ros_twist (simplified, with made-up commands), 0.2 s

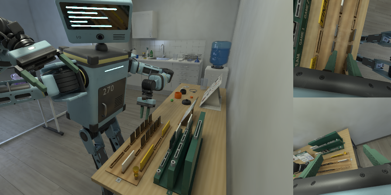R 222 -402 519, 74 18 -64, 1 -97 -25, 110. L 279 42 159, 0 -34 -94, -100 1 0, 28. Base. Camera 660 -675 632, -42 82 -38, 89 45 -1

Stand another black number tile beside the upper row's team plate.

right_twist: {linear: {x: 0.000, y: 0.000, z: 0.000}, angular: {x: 0.00, y: 0.00, z: 0.00}}
right_gripper: {position: 0.110}
left_twist: {linear: {x: -0.127, y: -0.044, z: -0.158}, angular: {x: 0.00, y: 0.00, z: 0.00}}
left_gripper: {position: 0.028}
cmd_vel: {linear: {x: 0.000, y: 0.000}, angular: {z: 0.00}}
